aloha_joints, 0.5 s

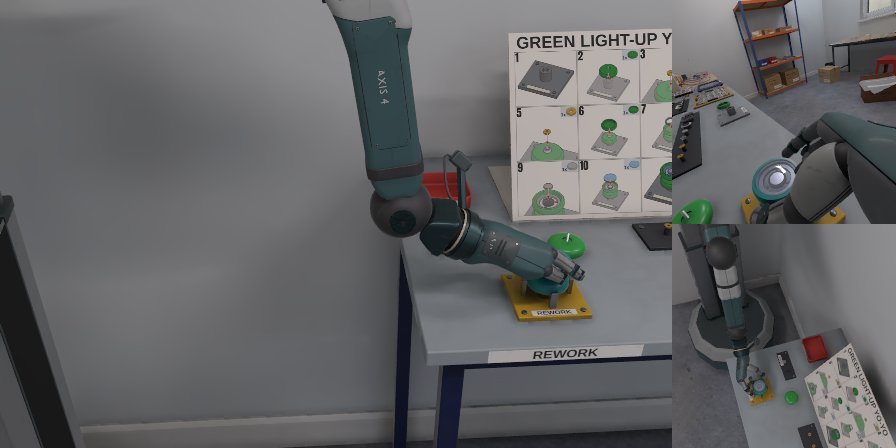R joints 11 104 67 -53 66, 672 -77 63, 68 43 -60, 54 -84 0, 44, tips 15 6 125, 16 87 126, 6 44 74. Torso joints 938. Camera 263 -808 627, 14 83 -53, 98 -17 -2
[0.186, 1.823, 1.165, -0.921, 1.151, 0.46, 0.015, 0.006, 0.125, 0.016, 0.087, 0.126, 0.006, 0.044, 0.074, 0.938]

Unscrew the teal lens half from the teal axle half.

[0.185, 1.817, 1.169, -0.913, 1.136, 0.41, 0.015, 0.009, 0.125, 0.016, 0.084, 0.126, 0.006, 0.044, 0.074, 0.938]
